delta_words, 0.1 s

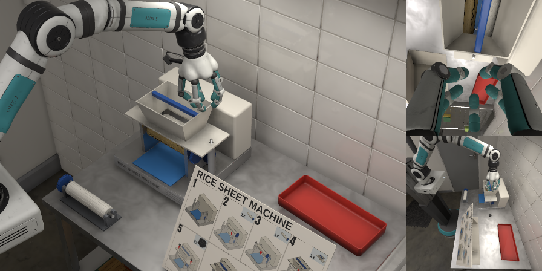R -23 1129 1480, 16 98 -10, 99 -15 7, 40, tips 0 -28 147, 27 -9 147, 17 23 147, -16 23 146, -27 -9 146. Base. Camera 1438, -2 65 76, 100 3 0

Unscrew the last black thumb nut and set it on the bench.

R left 43 down 2 away 37 tipaway 1 cw 12 tipright 3 open 1t500500500i500500500m500500500r499500500l500500500
